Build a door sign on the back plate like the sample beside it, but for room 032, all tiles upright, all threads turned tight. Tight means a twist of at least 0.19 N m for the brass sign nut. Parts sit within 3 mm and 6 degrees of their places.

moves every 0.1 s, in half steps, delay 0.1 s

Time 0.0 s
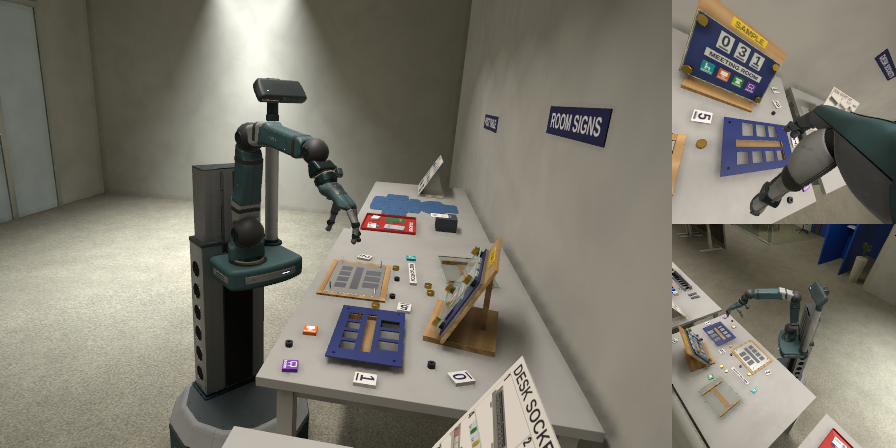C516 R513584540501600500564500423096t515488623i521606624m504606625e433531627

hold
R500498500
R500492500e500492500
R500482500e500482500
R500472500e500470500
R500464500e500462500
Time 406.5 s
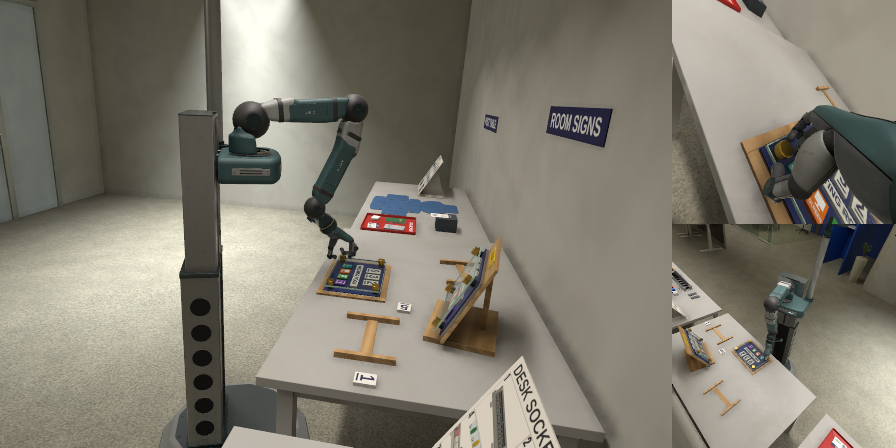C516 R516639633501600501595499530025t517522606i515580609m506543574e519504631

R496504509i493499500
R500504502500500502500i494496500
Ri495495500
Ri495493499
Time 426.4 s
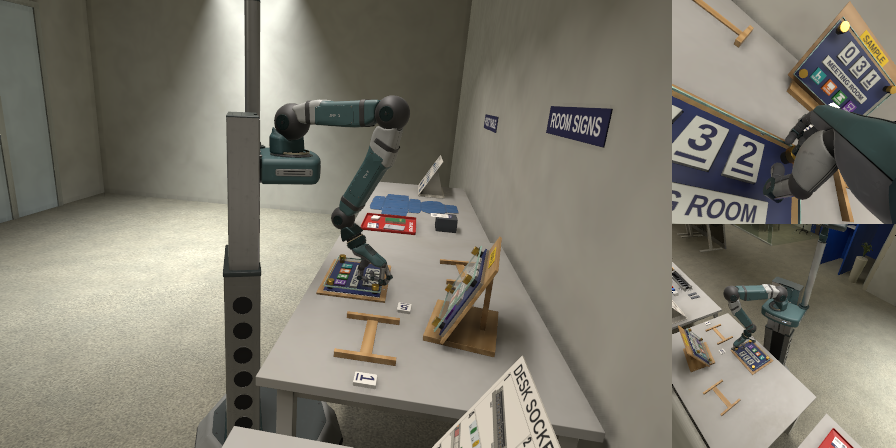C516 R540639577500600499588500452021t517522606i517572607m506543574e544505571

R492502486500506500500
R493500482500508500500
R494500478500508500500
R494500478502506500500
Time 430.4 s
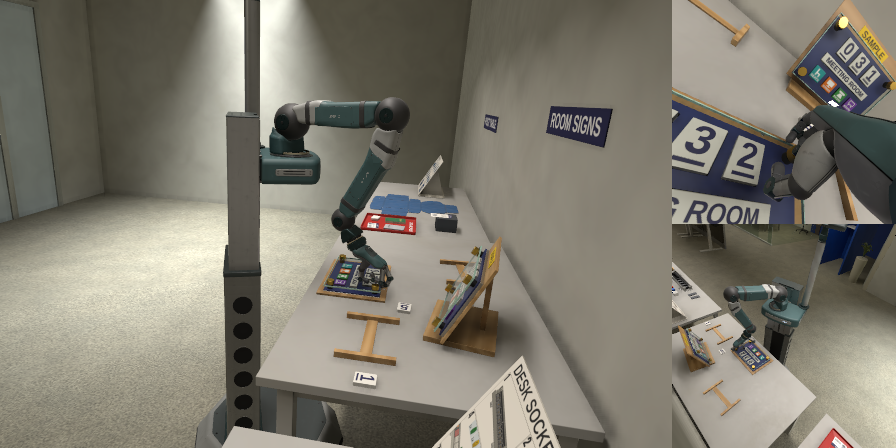C516 R541639577501600501587499450022t517522606i516576610m506543574e544505571

Ri496496498
Ri496495498
R498502500i496495498
R496502501500498502500i496495499
R496502501498496502500i496497499
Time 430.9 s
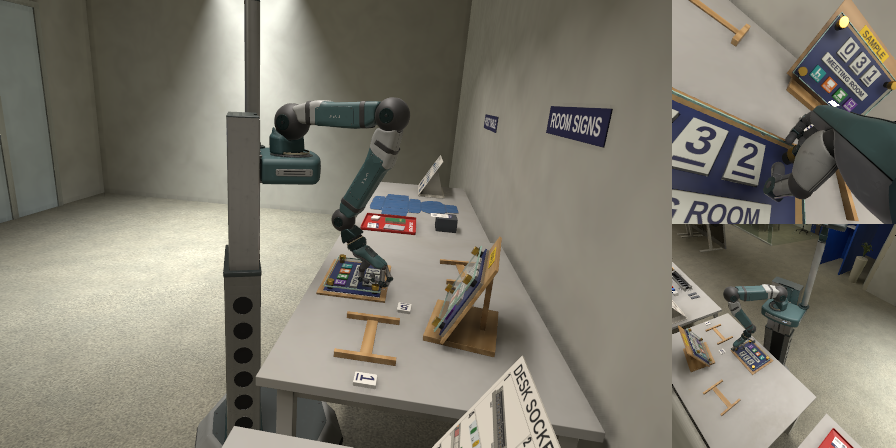C516 R541639577501600501587500450020t517523606i516572608m506543574e544505571

R493502497498498502500
R492502490500504502500
R491502484500506500500
R491502482500508500500
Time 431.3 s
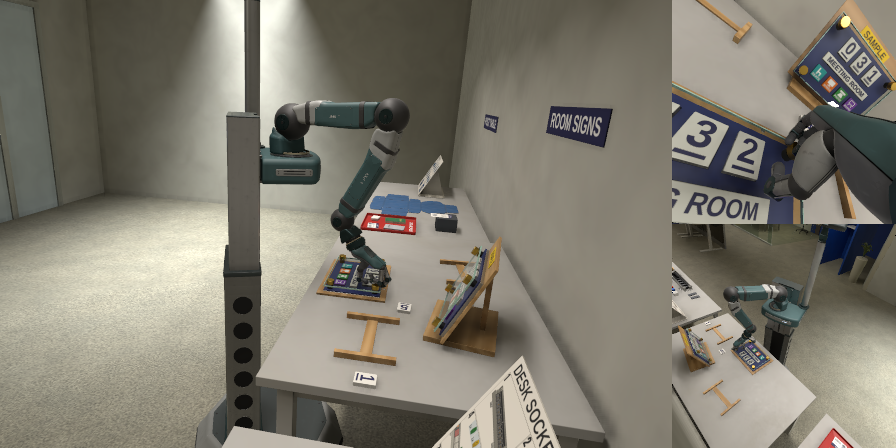C516 R540639576500600500587500450018t517523606i517569607m506543574e543505569

R489500482
Ri495501500
R489500484i495502501
R489500484i495503501
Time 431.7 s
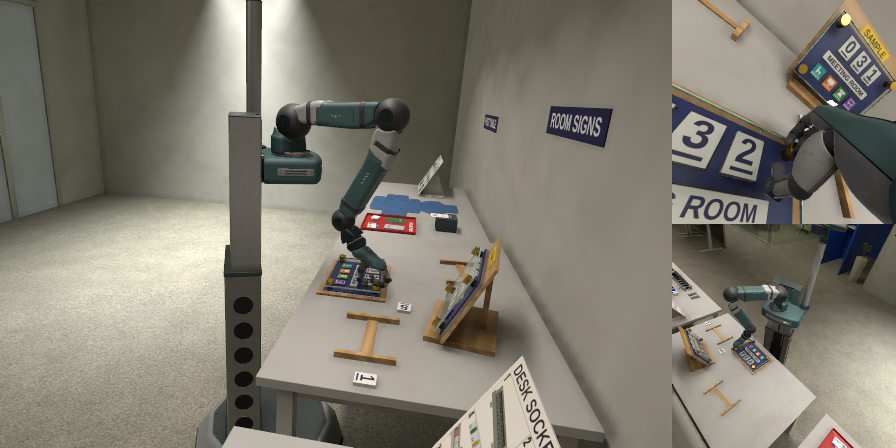C516 R541640576499600499587500451018t517523606i517568606m506543574e543505569

hold
R490500480505510497500i494504502
R492500476505512497500
R496500491500500500500t499501501i493505502 B500500500
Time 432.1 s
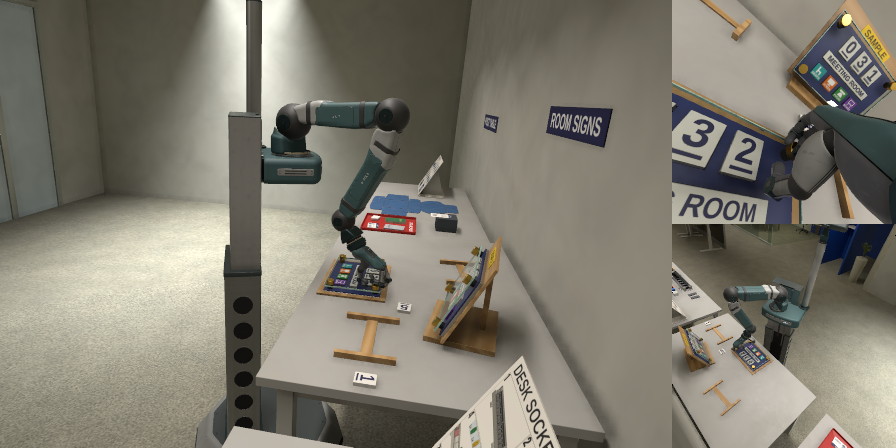C516 R540640576499600499587500450018t517523606i518568606m506543574e543505568

hold
R494500491502504498500i493506502
hold
Rt500499501i493506503
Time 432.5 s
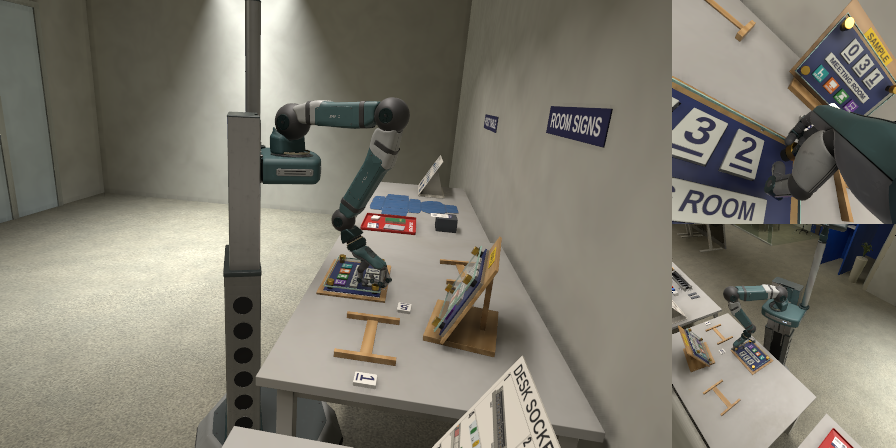C516 R540640576498600498588501452017t516524606i517569607m506543574e543505569

hold
R495500493505508497500t501499501i493507503
R496502499507510495500
R502502502507508495500t501499500i493507502
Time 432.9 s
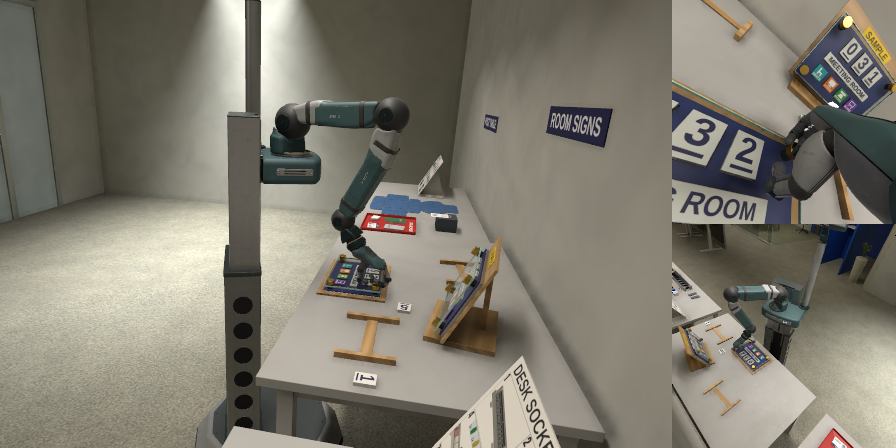C516 R540639576499600499587500451018t517523607i517570608m506543574e544505570

R507502503505504497500i493506502
R509504504502500498500
R507504503t500500499
hold
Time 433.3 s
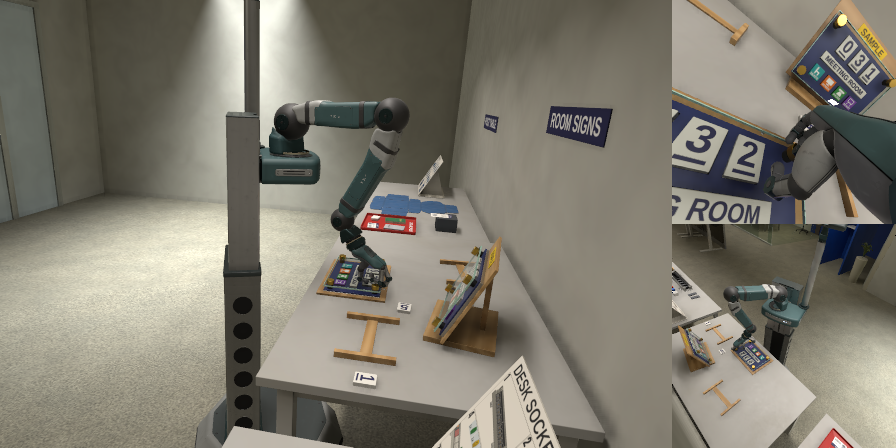C516 R541639577501600502586500450021t517523607i516574609m506543574e544505571

Ri494501501
Ri494501500
Ri495500500
R502504498
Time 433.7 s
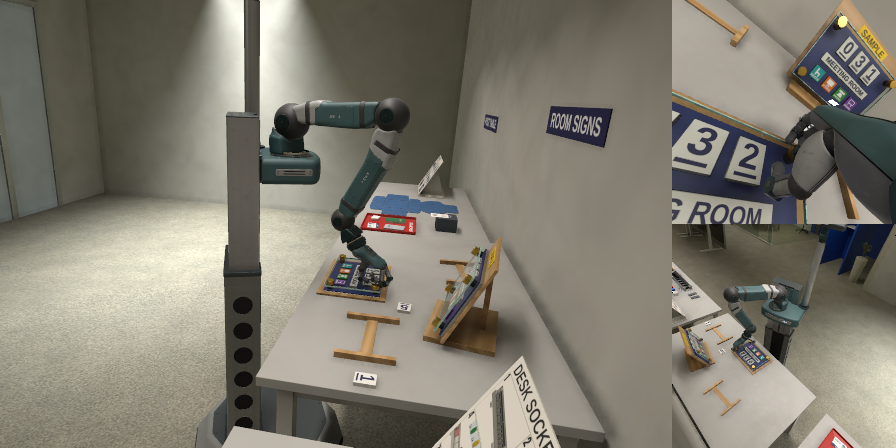C516 R541639577502600502586499449021t517523606i516574609m506543574e544505571

Ri495499500
Ri495499500
R500504498500498502500i495498500
R499504494497496504500
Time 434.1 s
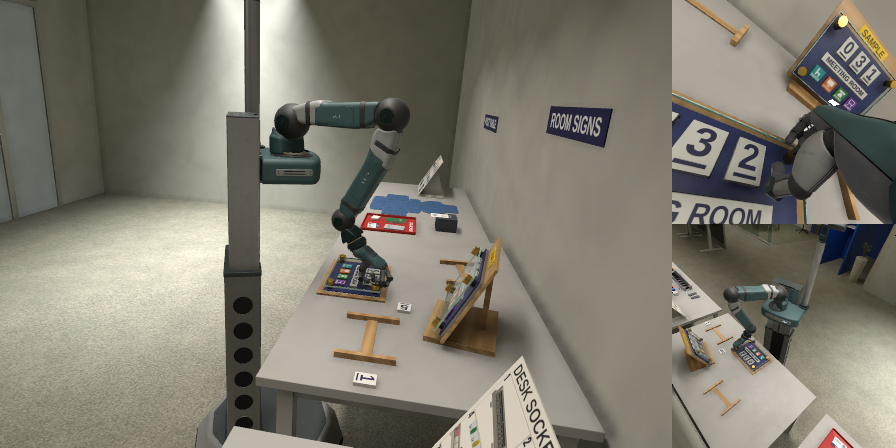C516 R542639577501600502586500450020t517523606i516573608m506543574e544505571

R496504491497496504500i496498500
R494504489497500504500
R491504484500504502500
R491504482500508500500
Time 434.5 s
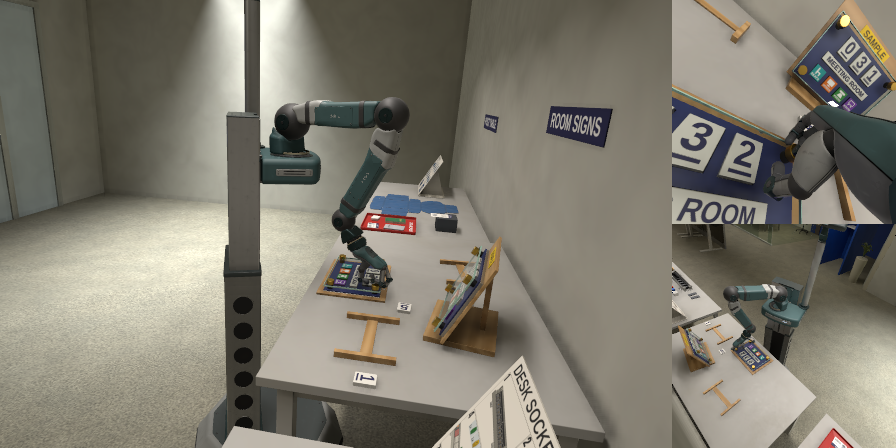C516 R541639575500600500587500450019t517523606i517571608m506543574e543505569

R491504484
hold
R491504494502502502500i496498500
R493504497
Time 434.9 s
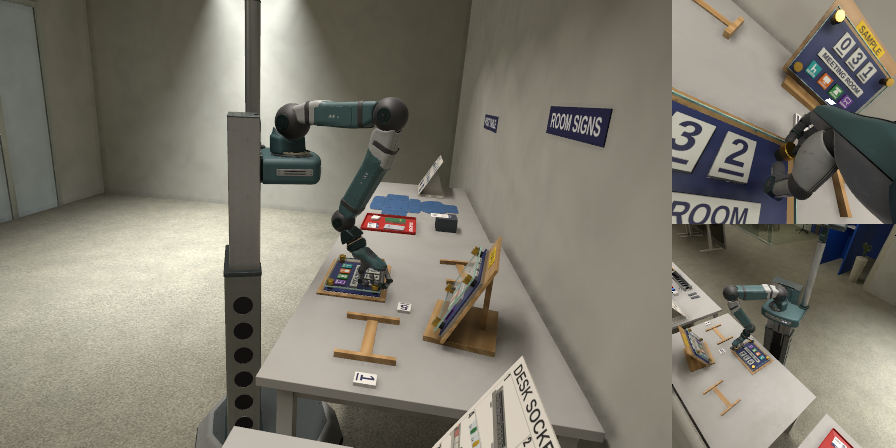C516 R540639573500600499586500448020t517523606i516573608m506543574e542505568

Ri496497500
Ri496496500
R500504498
R507504497
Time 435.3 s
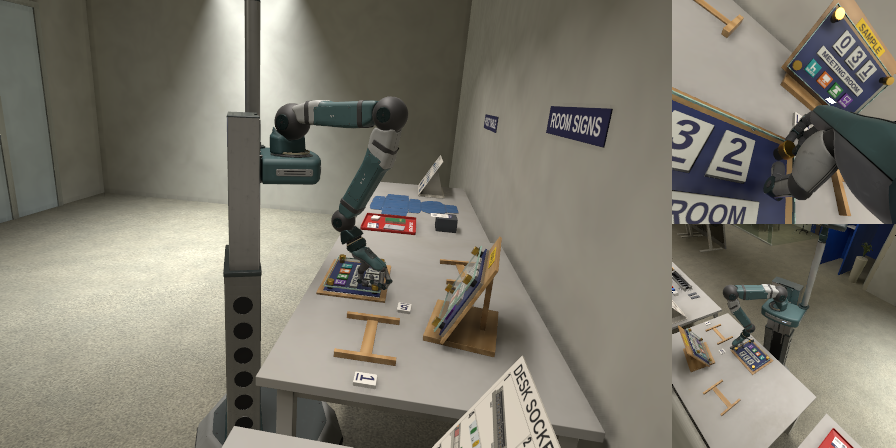C516 R541639573500600500585500448019t517523606i516572608m506543574e542504567

R511504504500498500500
R513504517500492500500i497498500
R505504525500492500500
R493504525500494500500i496499500
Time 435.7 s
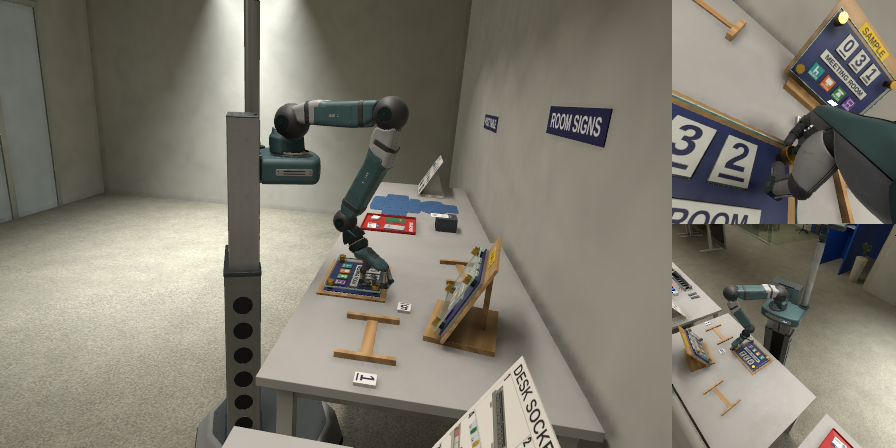C516 R543639575500600500587500451018t517523606i517569608m506543574e544504570

R489504516i496499500
R491504506502500502500
R494504497502502502500i496500500
R494504491500504500500
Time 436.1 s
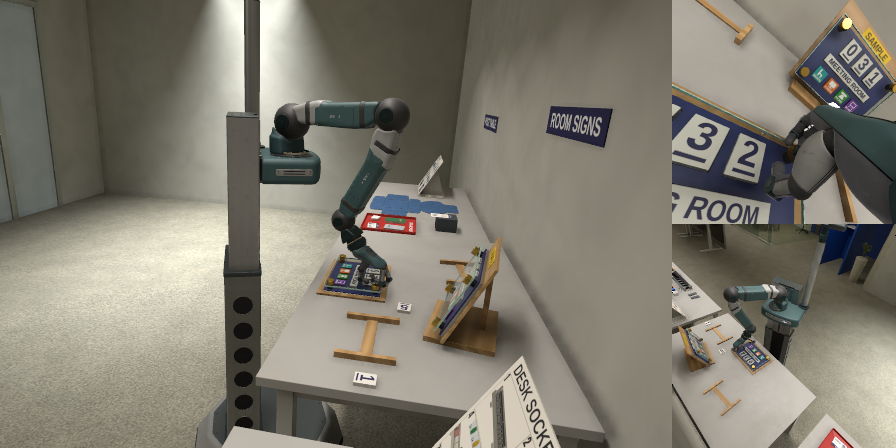C516 R541639577500600500588500452018t517523606i517569607m506543574e544505571

R491502484500506500500
R489502482500508500500
R490502480i496502501
R489502482502506500500
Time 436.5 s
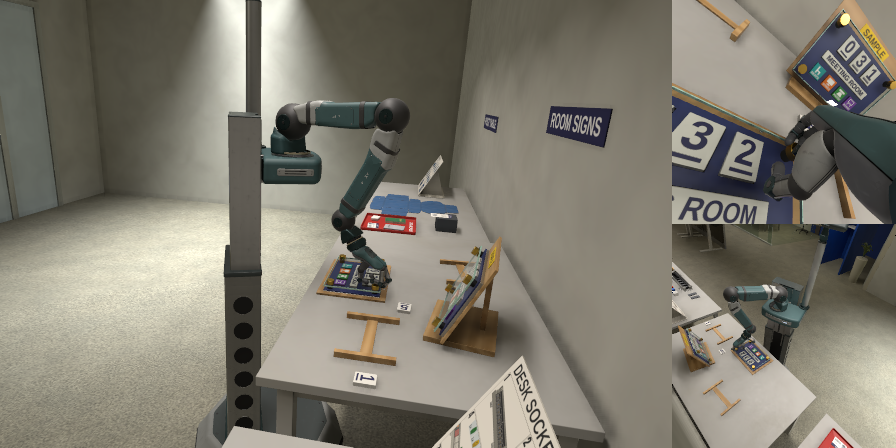C516 R541640576499600499587500450018t517523606i517568606m506543574e543505569

R489500482i495503502
Rt499500501i494504502
R495500493500500500500 B500500500
Ri493505502
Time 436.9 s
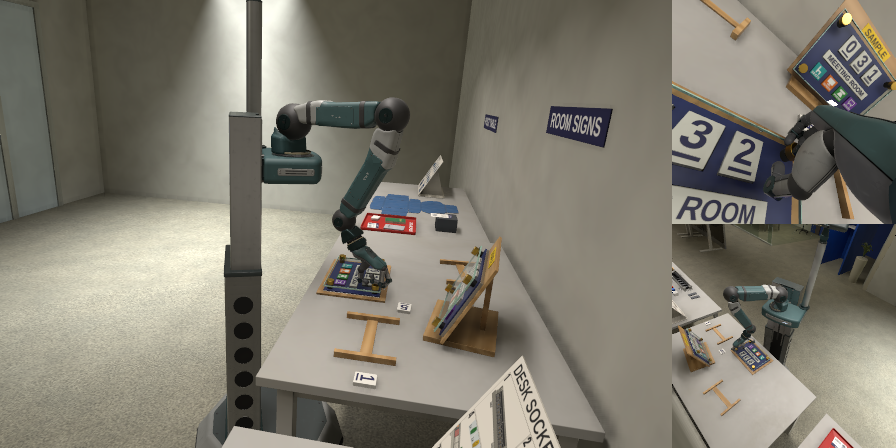C516 R541640576498600498588501452017t517523606i517568607m506543574e543505569

R496500491502504498500i494505502
R496500491t500500501i494505502
Ri494506502
hold
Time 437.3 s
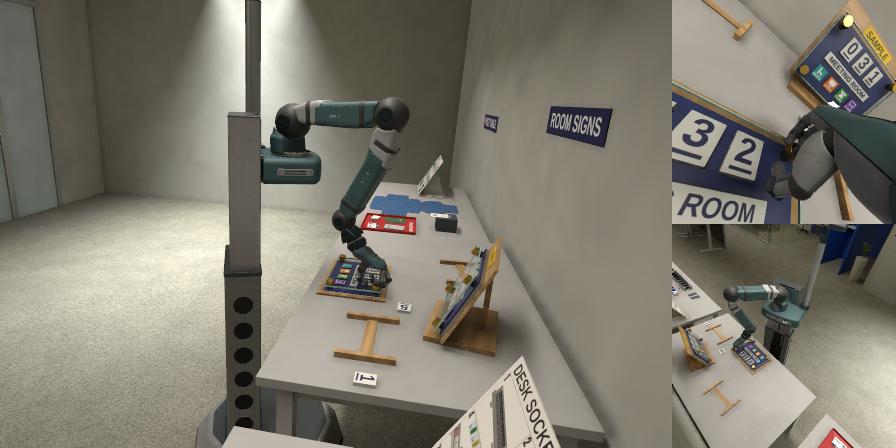C516 R541639576498600499588501452017t516524607i517569607m506543574e543505569

R497502495505506497500
R498502502505508495500i493506502
R501502506505506495500
R505502507i493505502
R505502505502500498500i494504502
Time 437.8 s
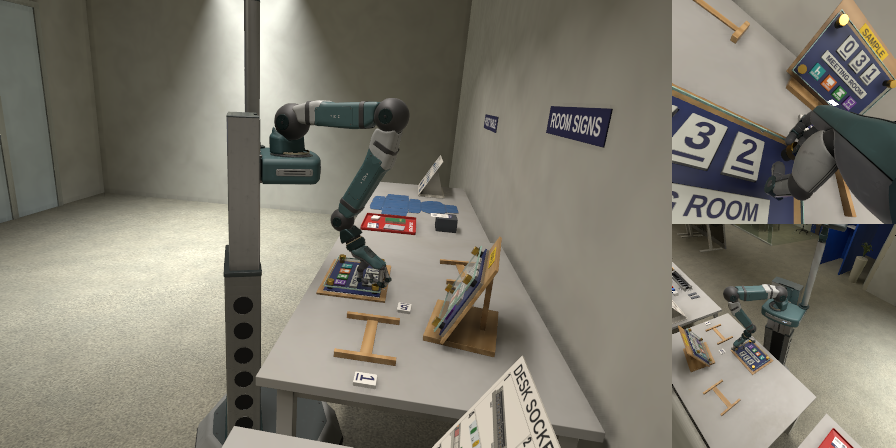C516 R540639577501600501586500450019t517524607i516572608m506543574e544506570

R504504503t500500499
Ri494501501
Ri495500500
hold
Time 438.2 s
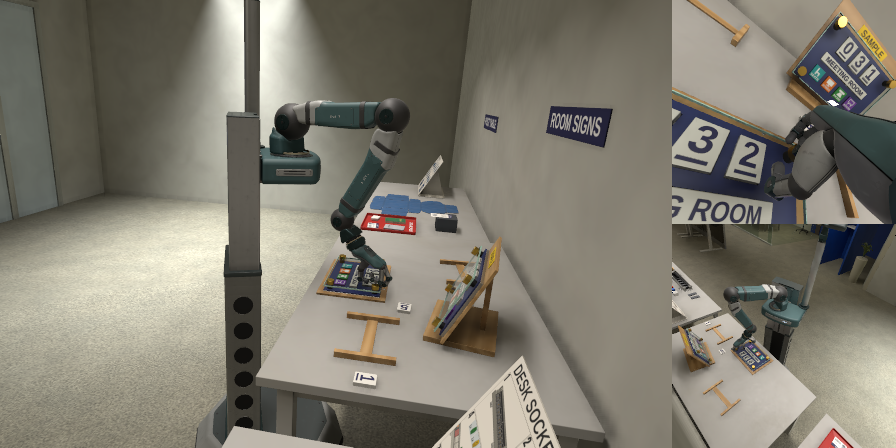C516 R541639577502600501586499450020t517523606i516573609m506543574e544506571

Ri495499500
hold
R500504498499498504500
R499506496497496506500i496498500
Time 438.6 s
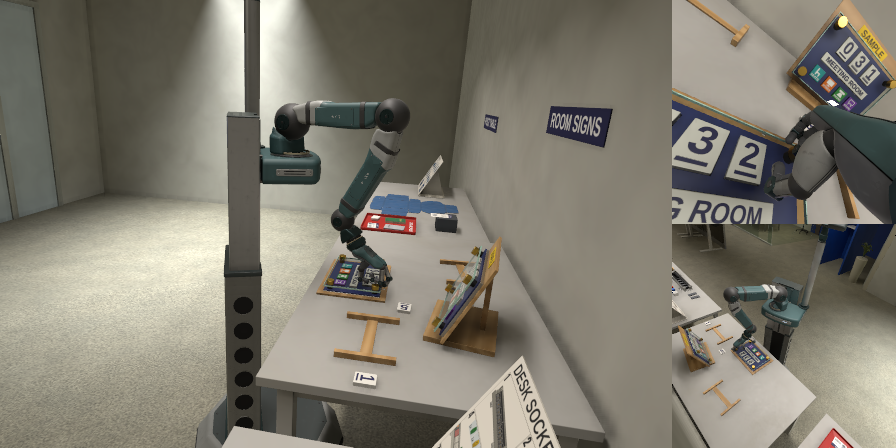C516 R541639577501600501587500450020t517523606i516573608m506543574e544505571

R495506493
R493504493
R492504486500504502500i496499501
R491504482500508500500
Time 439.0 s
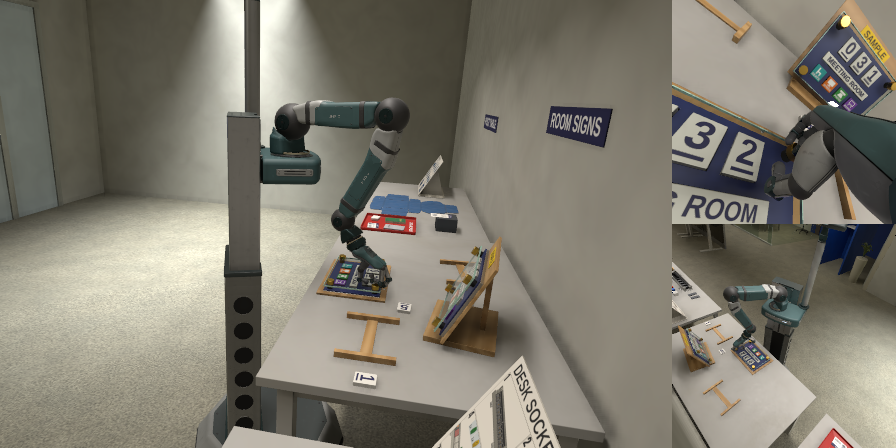C516 R541639576500600500587500451018t517523606i517570607m506543574e544505570

R491504482
R489502484
hold
R489502486i495503502
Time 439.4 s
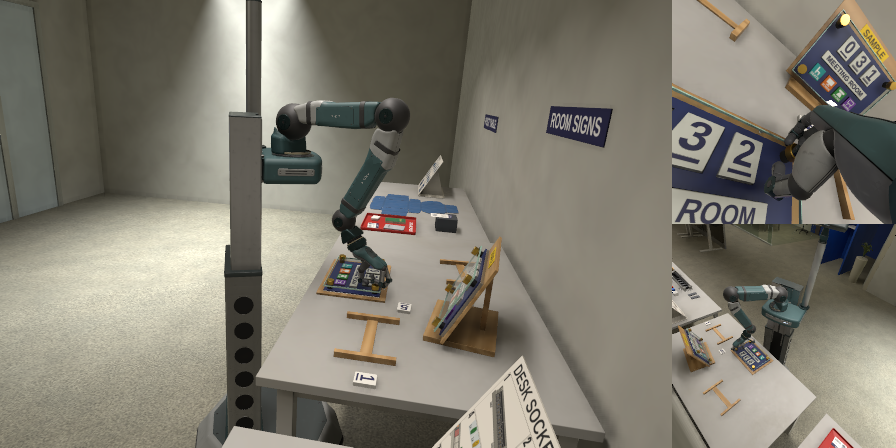C516 R541640575499600499587500450017t517523606i517568607m506543574e543505569

hold
Ri494504502
R495500493500500500500 B500500500
hold
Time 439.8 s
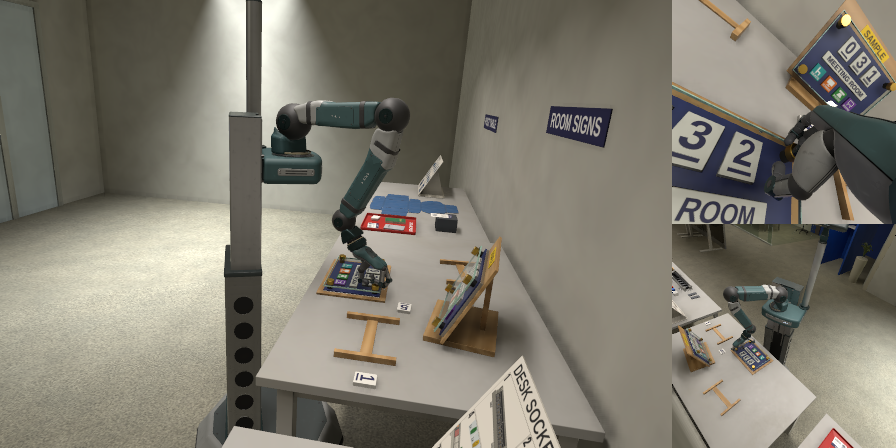C516 R541640575499600498588500452017t517524606i517568607m506543574e543505569

R496500491i494504502
R496500491502506498500
Ri494505502
R496500491
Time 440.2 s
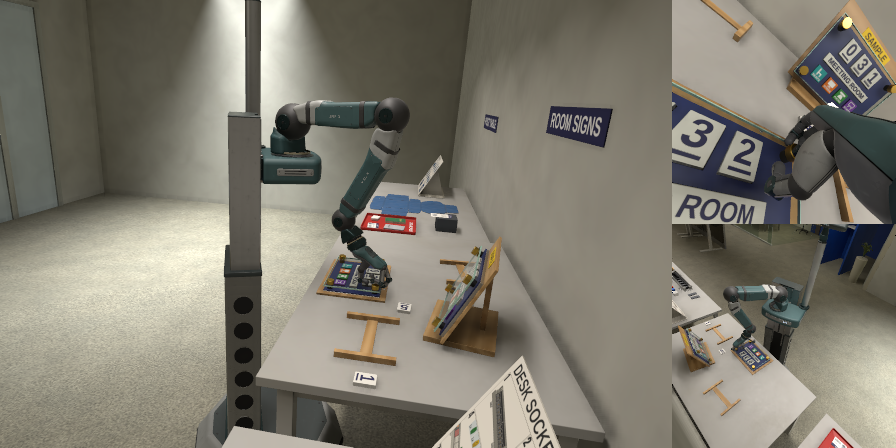C516 R541639576499600498588500452017t517524606i517569607m506543574e543505569

R496502499504506499500i494505502
R499502506507508497500
R500502508507506497500
R503504507
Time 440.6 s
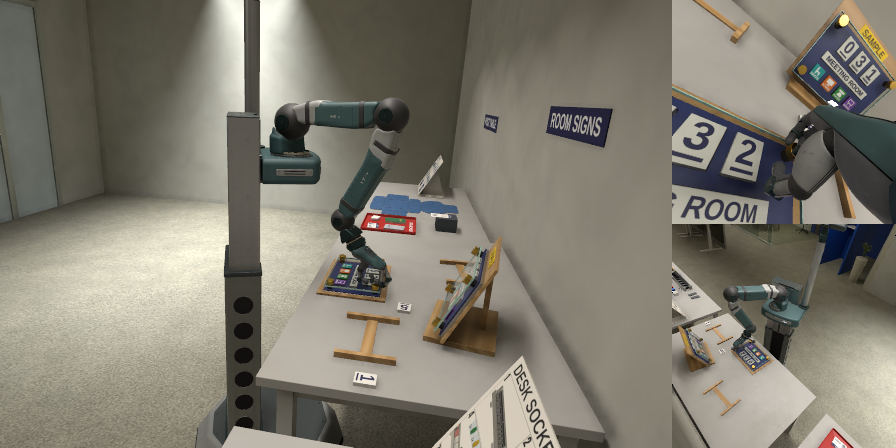C516 R541639576501600501586500450019t517524606i516572608m506543574e544505570

R502504500
R497504493500504500500i495501501
R493504484500506500500i495500501
R490504478500508500500
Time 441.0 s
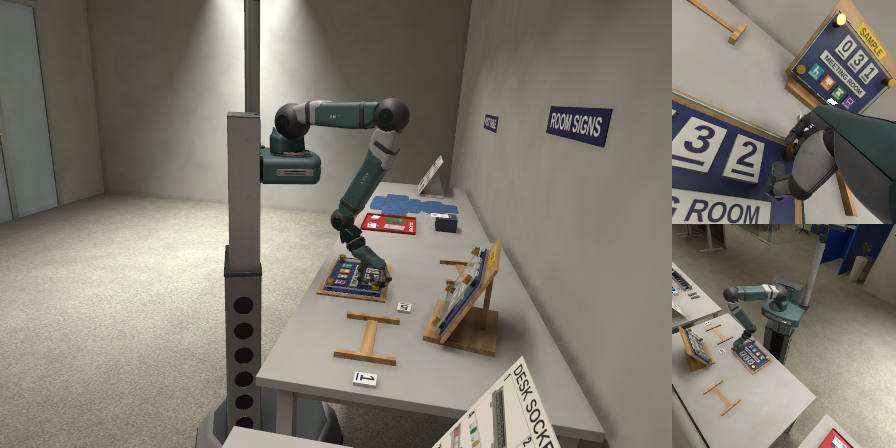C516 R541639576502600501585499448019t517523606i517572608m506543574e544506569

R495504475502508502500
R499504473t500501500i495501501
R497502475502506500500
R494500478i494505502
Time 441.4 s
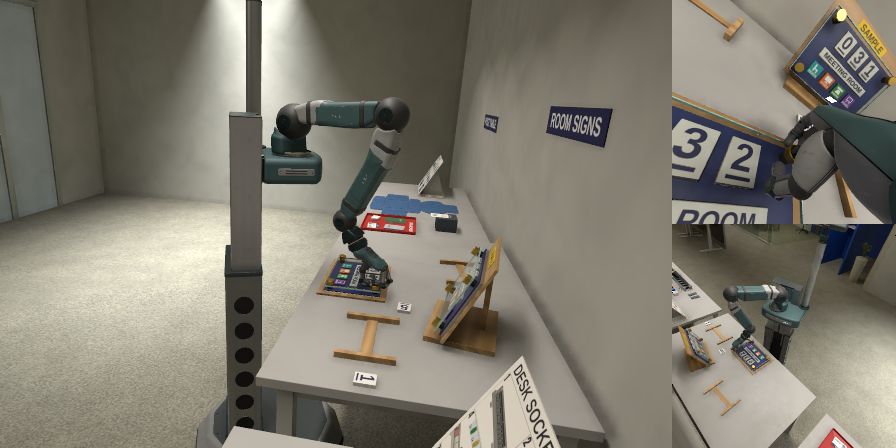C516 R542640574500600501585500447016t517524606i517566607m506543574e543505568

R497500493500500500500t500501500 B500500500
Ri494506502
R495500493502502498500i494506502
hold
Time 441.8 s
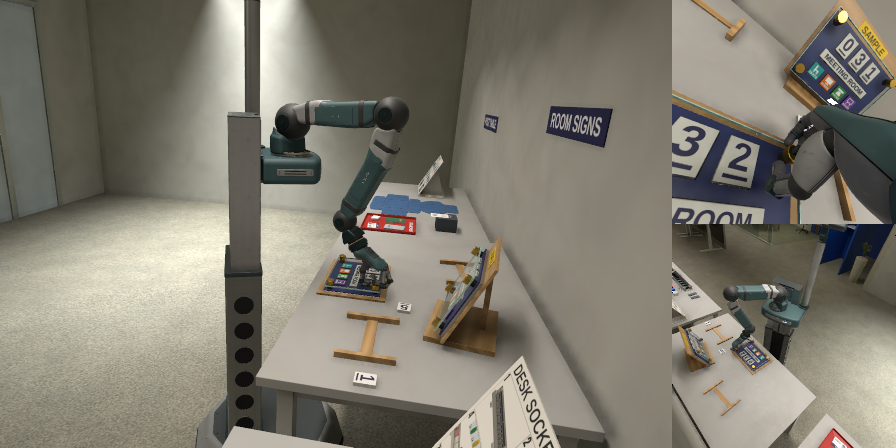C516 R542639574500600500586500449015t517525606i517568607m506543574e543505569

R497500493i494506502
hold
R498502498
R499502506500500498500
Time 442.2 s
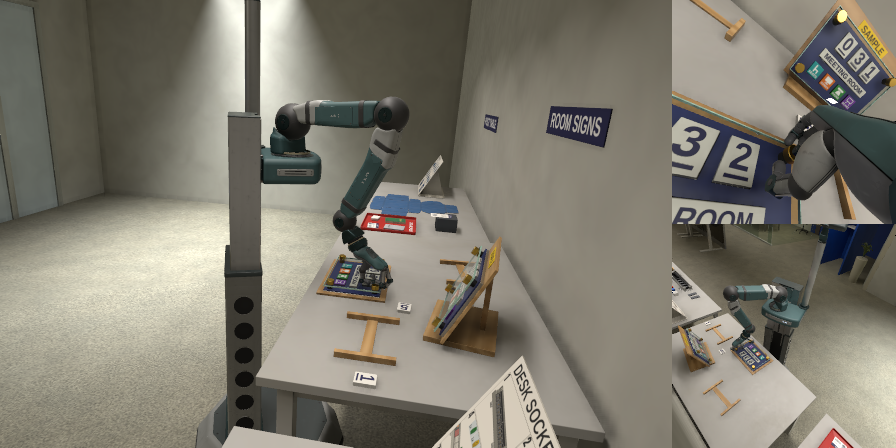C516 R542639575500600501586500448016t517525606i517569608m506543574e543505569

R502502511500498498500
R508504512502496500500
R512492512502496502500
R513472515500494500500i496499500
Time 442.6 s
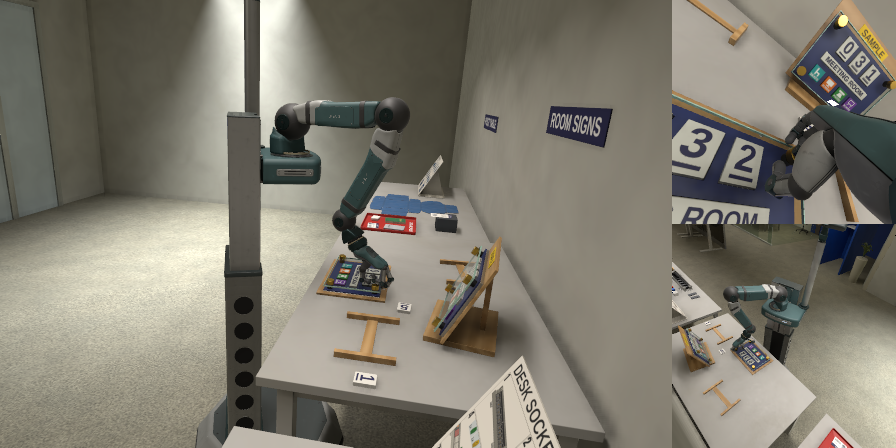C516 R543639577501600501587500450019t517525606i516574610m506543574e545504571

R521466537500484500500i499496498
R534480568500472500500i501495498
R541494593500464500500
R539500605500462500500
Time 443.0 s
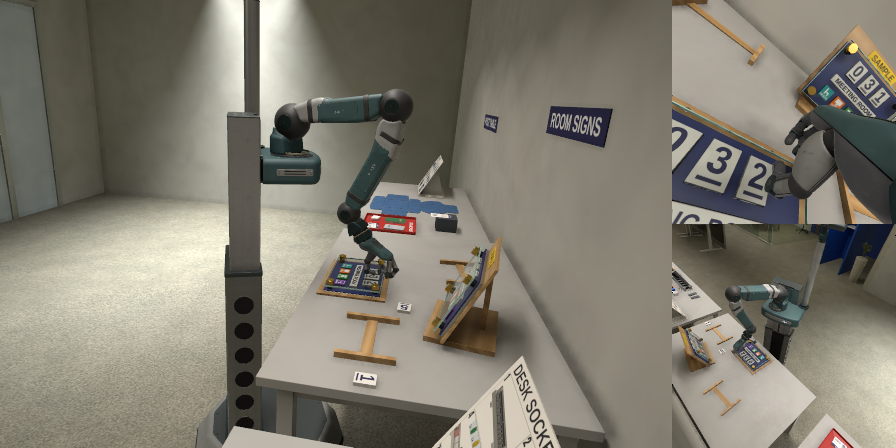C516 R549634589501600501594500466017t517525606i517570608m506543574e549499584

R530500610500462500500
R521498614500460498500
R514498617500462498500
R508500616502462500500
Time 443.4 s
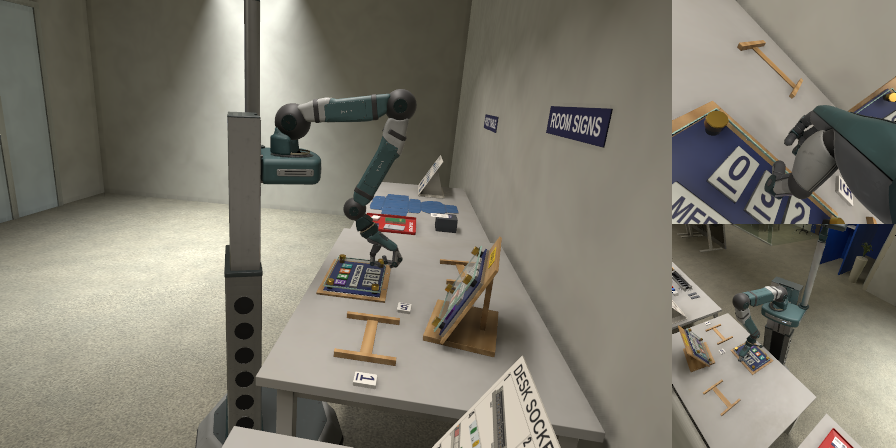C516 R553634610501600501600499493016t517525606i517570608m506543574e554499607

R503500602502466500500
R496500583500472500500
R496500552500484500500
R497500526502492500500
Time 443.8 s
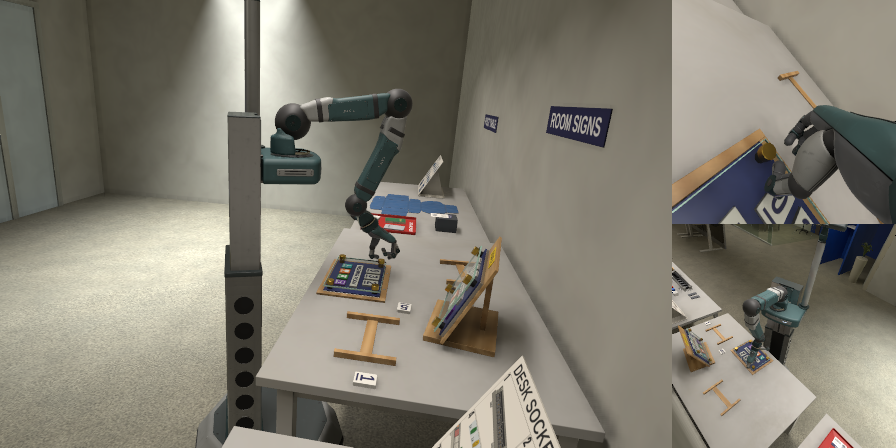C516 R553634627500600501599500512016t517525606i517569608m506543574e553498623

hold
hold
hold
hold
hold
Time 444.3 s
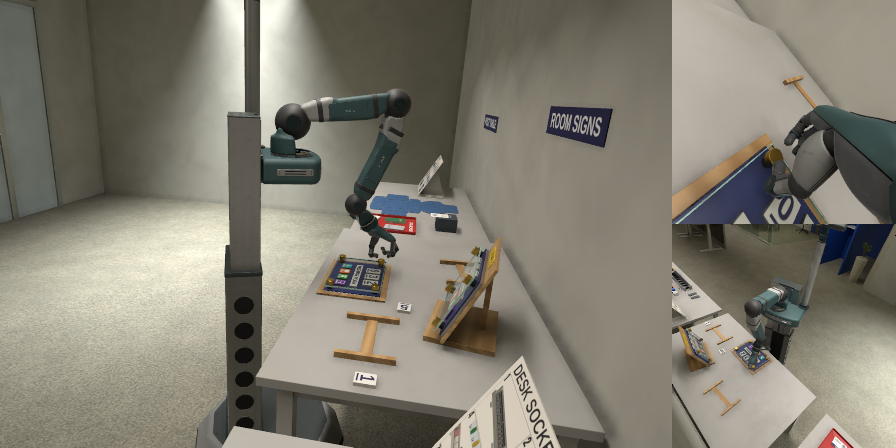C516 R553634628500600501599500513016t517525606i517569608m506543574e553498624

R500500502
hold
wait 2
R487504514498494500500t500496500i500503499
R475510526498486500500
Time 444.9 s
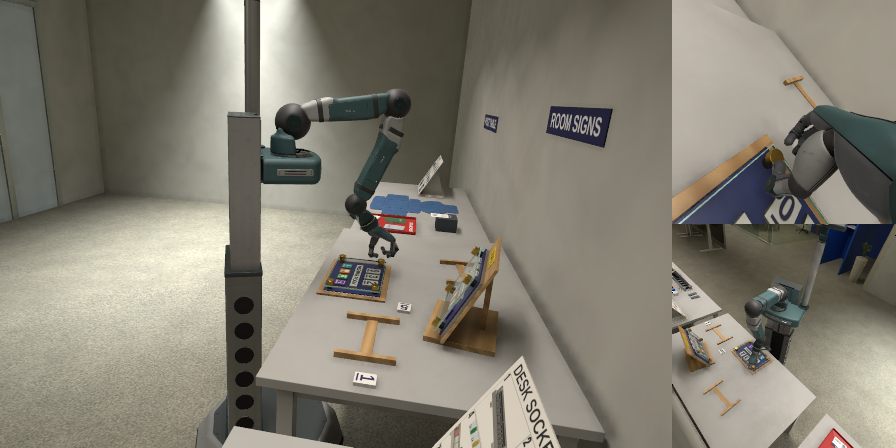C516 R553634628500600501599500513017t517525606i517570608m506543574e553498625

R471520525498486500500i500502500
R477530514498492500500
R488524500500498500500
R498510491500504500500
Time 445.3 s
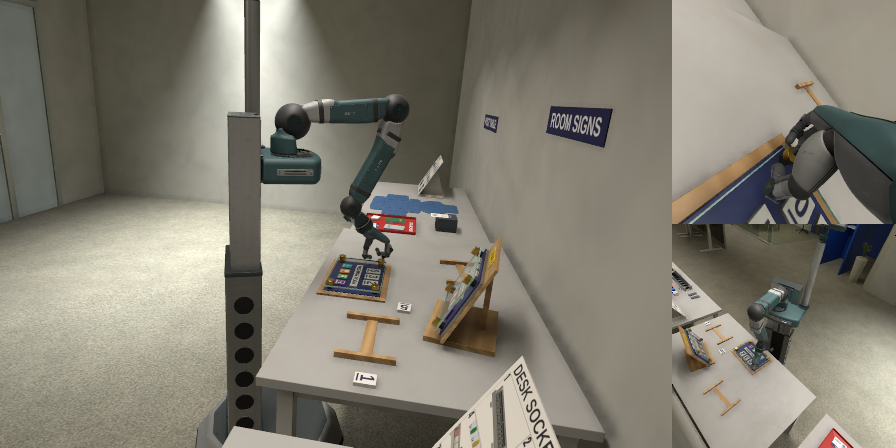C516 R548639632500600500598500521021t517521606i517572608m506543574e553505629

R503502482500506500500
R508500479500508500500
R512500480500508500500
R516500483i498501500
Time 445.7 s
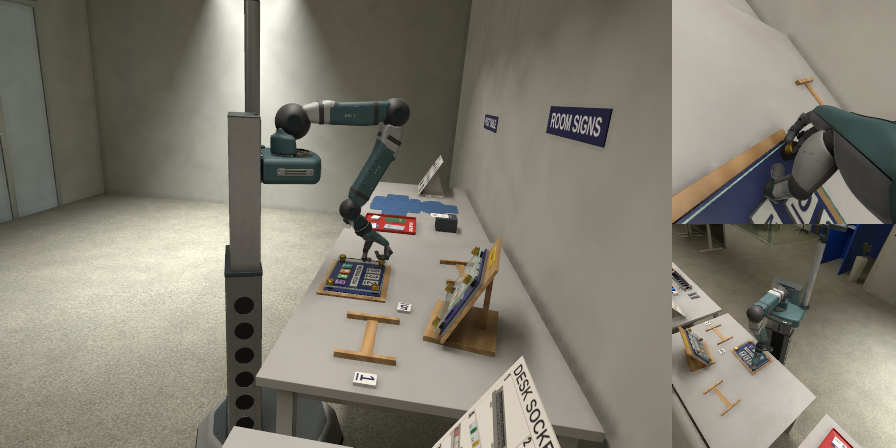C516 R548639631500600499598500518021t517521606i520571607m506543574e554505627

R514500482i497503501
R512498482502506500500i495504501
Ri494505502
Ri494506502
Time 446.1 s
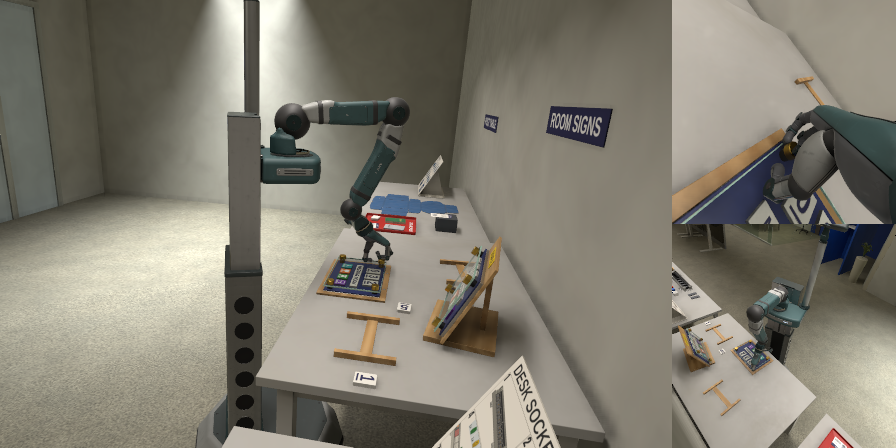C516 R549640631500600499598500518020t517521606i521569607m506543574e554505627

Rt499497501i492511502
Rt499496500i491513501
Rt498497501i490514501
Rt499497501i490514501
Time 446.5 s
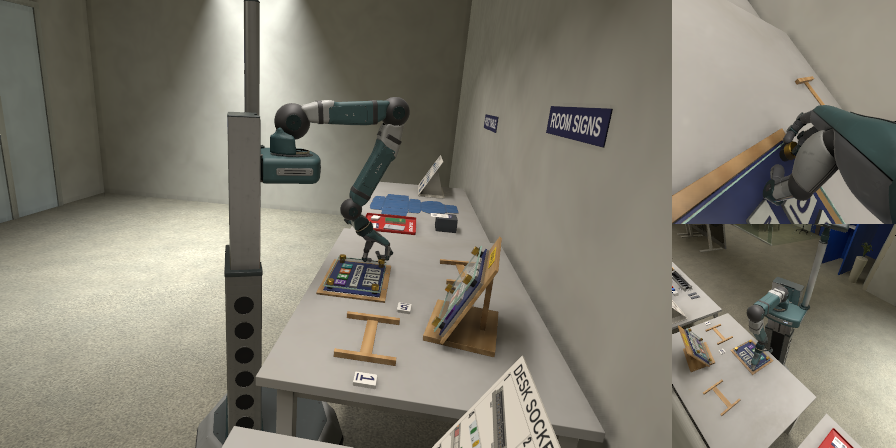C516 R549640631500600498598500519023t516519606i520571607m506543574e554505627

R514498480t500497501i489515501
Ri489516500
Ri488517500
Rt501496500
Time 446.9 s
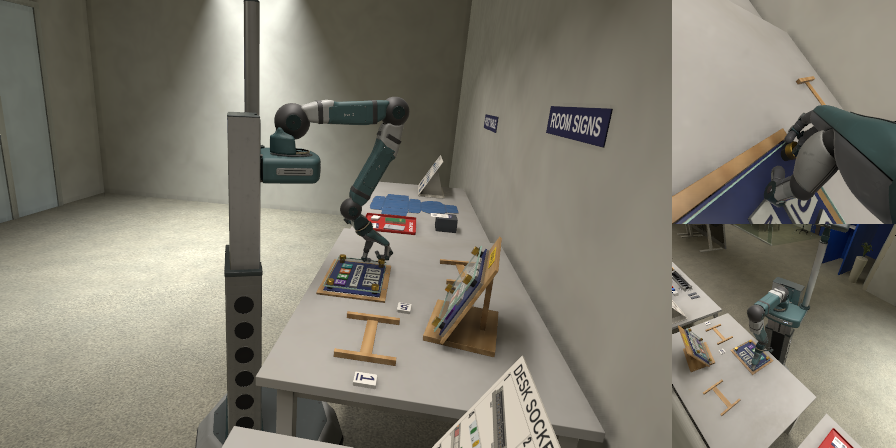C516 R548640631499600498598501519024t515519607i518572606m506543574e554504627

R514500482505508497500t502496500i487518500
R511500486507508495500t502495500i486518500
R510500490507506497500i486519500
R509500494505504497500t503495500
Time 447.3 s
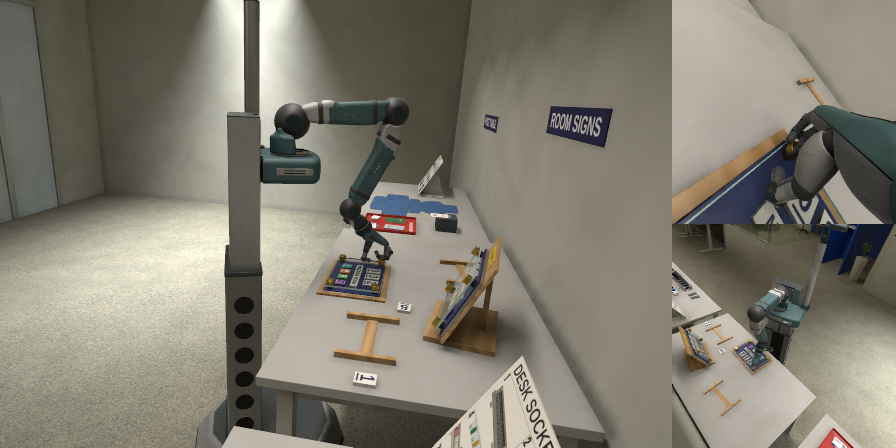C516 R549639630500600500598500518035t516516607i514588608m506543574e554505627

R500502510502500498500t501499500i495499500
R498498522502496498500t499506499i501482499m500500498
R500476520500496500500t500513498i503475496m500500497
R501446516500494500500t501517496i504476493m500500497
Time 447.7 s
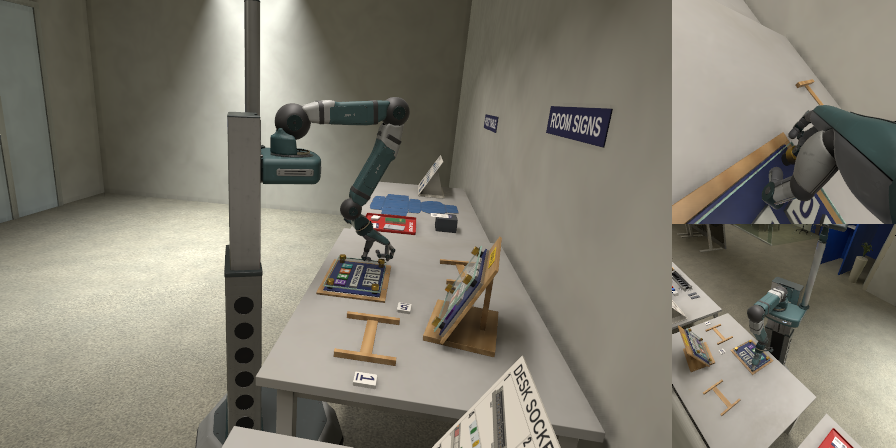C516 R549638633501600501598499520024t516521606i516576608m506543572e553503630

R498418532500488500500t500496500i500501500m500500502
R492406551500484500500
R486404561500480500500
R485406558500480500500
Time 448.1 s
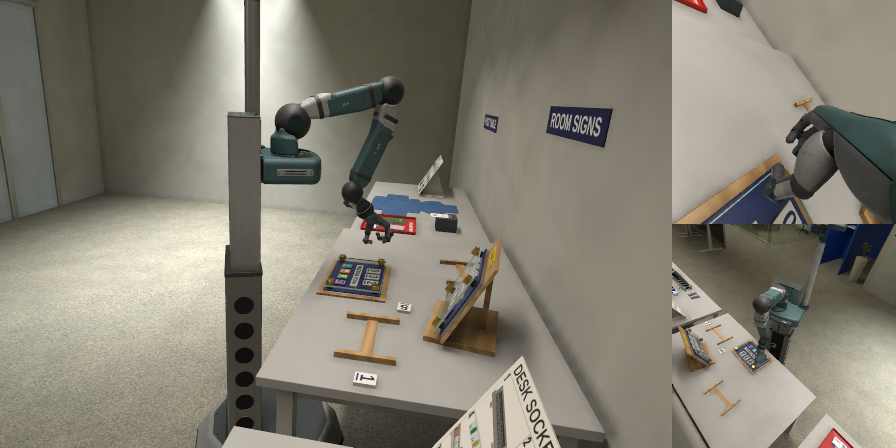C516 R548620642501600501595499531027t516518606i516576607m506543574e545483637

R488418553500482500500
R493434546500486500500
R496464530500492500500
hold
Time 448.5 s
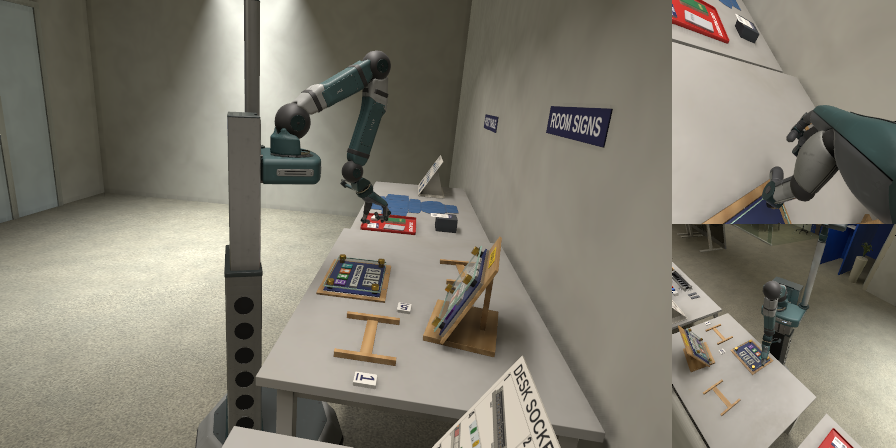C516 R546606650501600501592499540028t516517607i516577608m506543574e534467641

hold
R500500500500500500500
hold
hold
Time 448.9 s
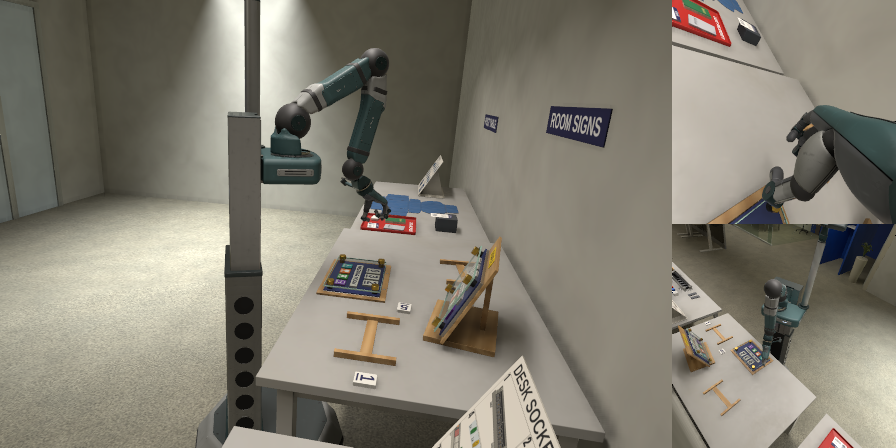C516 R546606651501600501591499541028t516517607i516577608m506543574e534467641

hold
hold
hold
hold
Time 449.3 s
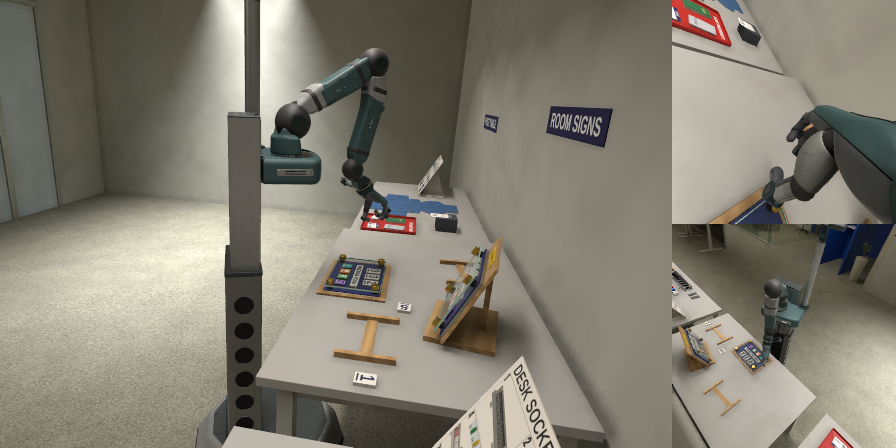C516 R546606651501600501591499541028t516517607i516577608m506543574e534467641

hold
hold
hold
hold
